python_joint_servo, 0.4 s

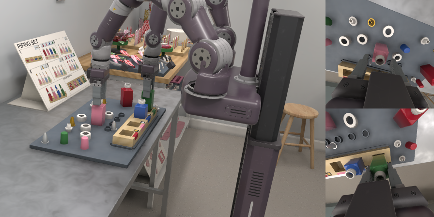R joints -14 18 28 126 -2 8 16, 314 -127 126, 0 0 -100, -1 -100 0, 43. L joints -22 39 22 84 0 36 29, 465 21 119, -1 0 -100, 12 -99 0, 62. Torso joints 752. Base. Camera -22 1276 596, 18 -92 -35, -97 -22 10
right.servo_j([-0.246, 0.309, 0.487, 2.197, -0.028, 0.148, 0.279])
right.gripper.move(0.043)
left.servo_j([-0.392, 0.683, 0.381, 1.466, 0.003, 0.622, 0.509])
left.gripper.move(0.062)
torso.move(0.752)
base.move(0.000, 0.000, 0.000)

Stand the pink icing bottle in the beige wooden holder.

right.servo_j([-0.248, 0.389, 0.538, 2.149, -0.050, 0.067, 0.304])
right.gripper.move(0.040)
left.servo_j([-0.396, 0.753, 0.406, 1.432, -0.006, 0.557, 0.520])
left.gripper.move(0.040)
